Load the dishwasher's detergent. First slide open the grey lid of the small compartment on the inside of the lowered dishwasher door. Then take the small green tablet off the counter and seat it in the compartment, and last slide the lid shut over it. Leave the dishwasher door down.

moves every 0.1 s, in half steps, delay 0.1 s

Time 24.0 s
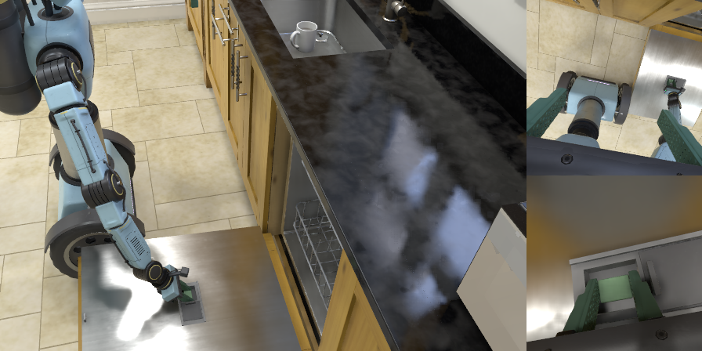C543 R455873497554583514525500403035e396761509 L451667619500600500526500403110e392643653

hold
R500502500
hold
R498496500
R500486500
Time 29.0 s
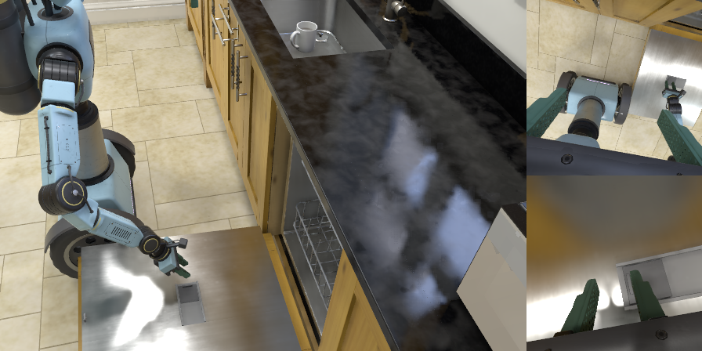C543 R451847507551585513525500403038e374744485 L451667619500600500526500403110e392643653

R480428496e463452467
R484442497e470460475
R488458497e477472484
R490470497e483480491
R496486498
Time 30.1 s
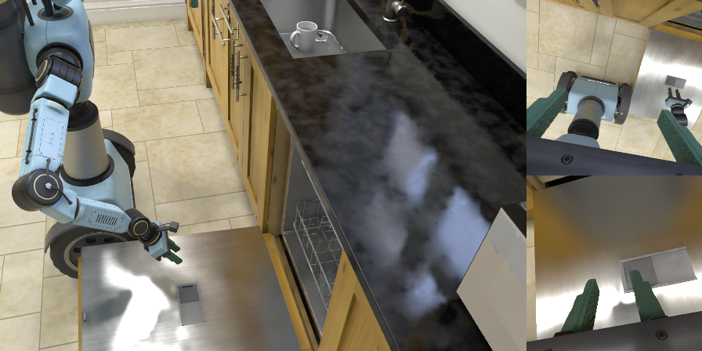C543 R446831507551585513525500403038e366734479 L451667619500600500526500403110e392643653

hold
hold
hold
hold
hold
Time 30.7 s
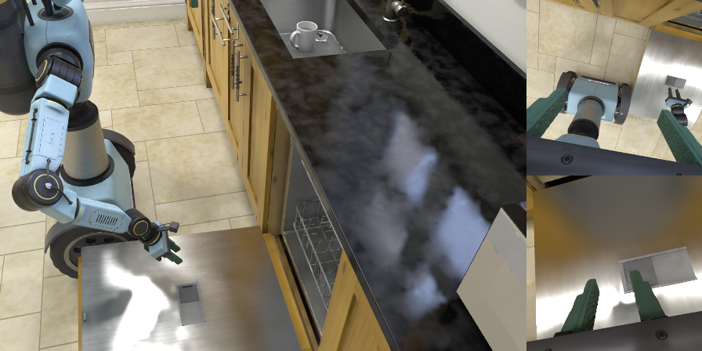C543 R446831507551585513525500403038e366734479 L451667619500600500526500403110e392643653

done
